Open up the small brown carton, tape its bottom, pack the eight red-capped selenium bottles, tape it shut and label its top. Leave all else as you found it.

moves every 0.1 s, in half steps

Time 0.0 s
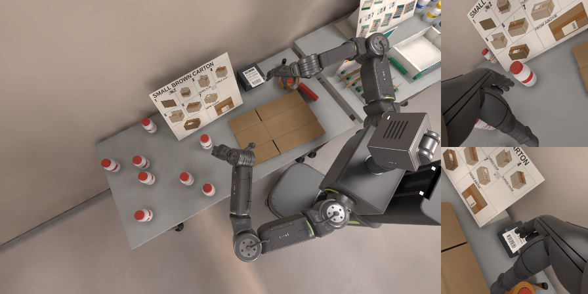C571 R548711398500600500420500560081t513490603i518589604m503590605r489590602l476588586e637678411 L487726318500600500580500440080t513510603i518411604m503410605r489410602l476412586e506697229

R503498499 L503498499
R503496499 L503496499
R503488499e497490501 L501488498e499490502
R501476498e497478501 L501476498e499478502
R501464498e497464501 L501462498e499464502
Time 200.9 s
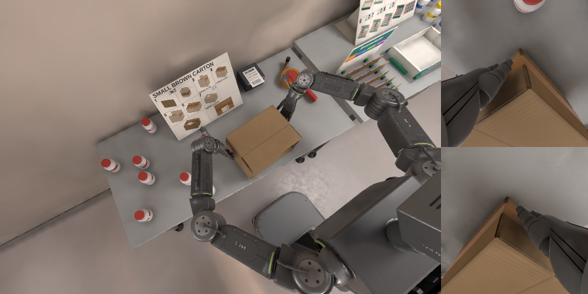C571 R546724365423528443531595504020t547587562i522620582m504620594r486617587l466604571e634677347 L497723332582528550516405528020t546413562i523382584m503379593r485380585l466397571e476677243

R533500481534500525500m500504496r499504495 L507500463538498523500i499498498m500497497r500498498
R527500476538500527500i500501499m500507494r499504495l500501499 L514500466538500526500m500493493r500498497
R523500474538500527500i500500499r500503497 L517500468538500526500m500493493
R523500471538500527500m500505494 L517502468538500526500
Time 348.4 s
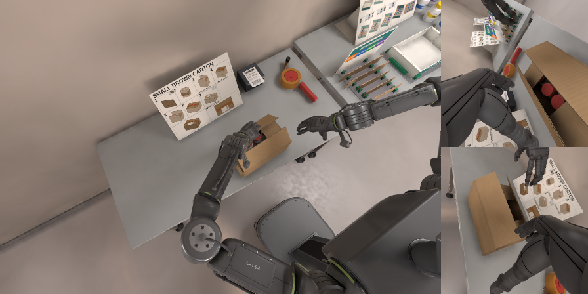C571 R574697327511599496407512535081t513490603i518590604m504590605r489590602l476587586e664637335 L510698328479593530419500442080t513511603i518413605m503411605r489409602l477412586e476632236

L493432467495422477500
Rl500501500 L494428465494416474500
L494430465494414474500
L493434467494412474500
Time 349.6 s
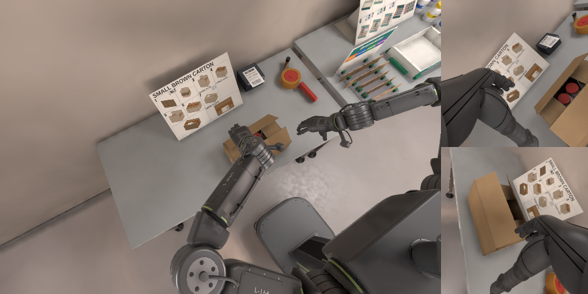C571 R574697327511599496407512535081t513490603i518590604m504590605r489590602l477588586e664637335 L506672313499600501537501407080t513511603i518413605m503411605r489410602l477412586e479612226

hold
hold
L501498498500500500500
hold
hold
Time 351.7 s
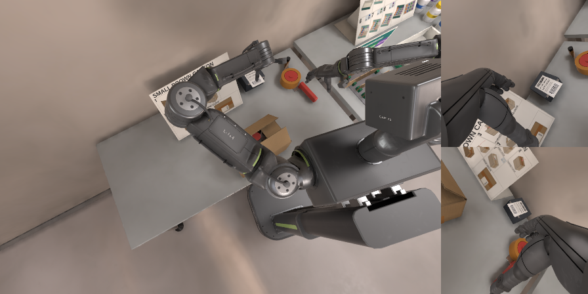C571 R588698384509599493421512561081t513490603i518590604m504590605r489590602l477588586e677637365 L519672390500600500512500401080t513511603i518413605m503411605r489410602l477412586e468611314

hold
hold
hold
hold
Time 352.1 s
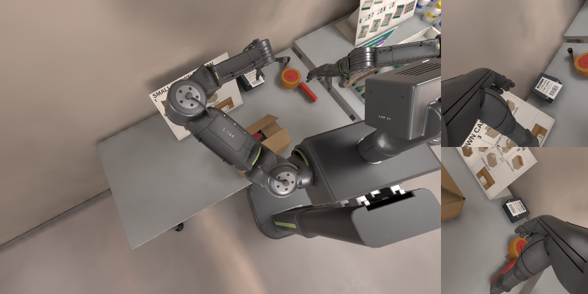C571 R589697385509599493422511561081t513490603i518590604m504590605r489590602l477588586e677637366 L519671391500600501512501401080t513511603i518413605m503411605r489410602l477412586e468611317

hold
L500502504
hold
hold
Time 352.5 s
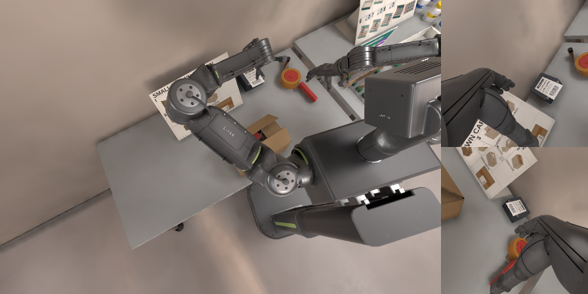C571 R589698386509599493422512561081t513490603i518590604m504590605r489590602l477588586e677637366 L519672392500600500512500401080t513511603i518413605m503411605r489410602l477412586e468611317

hold
hold
hold
hold
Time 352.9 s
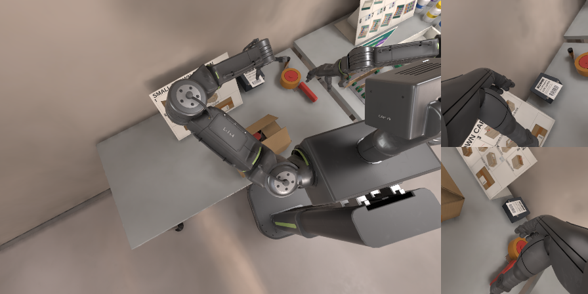C571 R589697385509599493422512561081t513490603i518590604m504590605r489590602l477588586e677637366 L519671392500600500512500401080t513511603i518413605m503411605r489410602l477412586e468611317

hold
hold
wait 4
R496500500
R488500505504502502500
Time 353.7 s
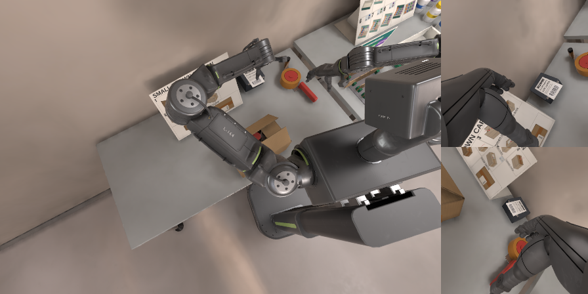C571 R589697385509599493422512561081t513490603i518590604m504590605r489590602l477588586e677637366 L519671392500600500512500401080t513511603i518413605m503411605r489410602l477412586e468611317

R474500513507504504500e480520516
R455502523511508508500e470532525 Le501506503
R434502533515512515500e460550531 Le499504502
R416500541517518523500e447566535
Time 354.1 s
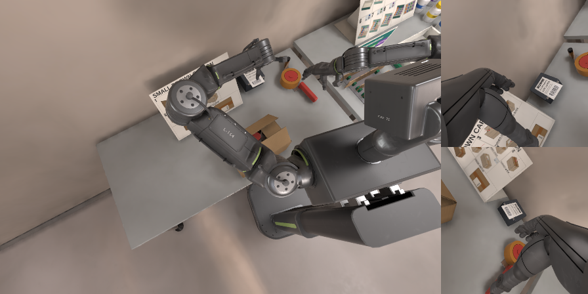C571 R583698389506600497424507564081t513490603i518590604m504590605r489590602l477588586e673640369 L520671392500600500512500401080t513511603i518413605m503411605r489410602l477412586e468612317

R398496545518526535500e441584534
R386492547516534545500e430608528
R379488550515544556500e427630517
R385484556510554565500e424648502
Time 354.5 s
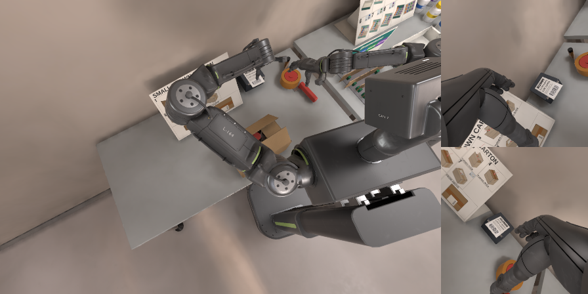C571 R569697396491599505432490573081t513490603i518589604m504590605r489590602l477588586e663654374 L519671392500600500512500401080t513511603i518413605m503411605r489410602l477412586e468611317

R401484564503566574500e425664479
R431490576495578579500e426674455
R469506586490592581500e432680429
R514530594485602578500e438676405
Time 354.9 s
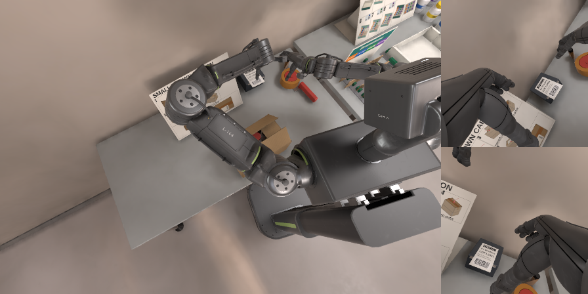C571 R552694408455588516474470592081t513490603i518589604m504590605r489590602l477588586e652678371 L519671392500600500512500401080t513511603i518413605m503411605r489410602l477412586e468611317

R563560594481610572500e445666383
R604592584477616563500e451648368
R639618567477616551500e459628359
R659636543477612538500e463606359
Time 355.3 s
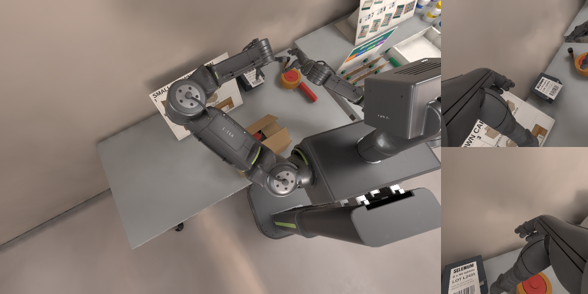C571 R563704422442572538537483591081t513490603i518589604m504590605r489590602l477588586e645702353 L519671392500600500512500401080t513511603i518413605m503411605r489410602l477412586e468611317

R665640519479602525500e471584366
R657632497482590515500e476564382
R637614483486574508500e481546401
R606588478491554504500e484532425
